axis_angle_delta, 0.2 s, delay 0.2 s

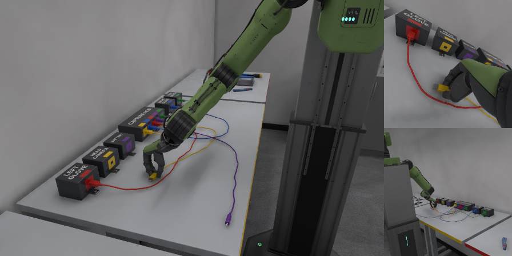R 341 -516 15, 4 -1 -100, -29 -96 0, 9, tips 13 32 124, 24 57 126, 6 56 124, -10 41 61. Base. Camera 984 -109 517, -84 -35 -41, -39 92 -1

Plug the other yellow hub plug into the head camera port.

position: -0.3 -0.3 0.7; rotation: -0.80 0.24 -0.55 0.9; gripper: 0.0; thumb: 0.4 2.1 -0.7; index: -0.2 -1.1 -0.4; middle: -0.1 -0.8 -0.4; ring: 0.0 0.1 -0.3
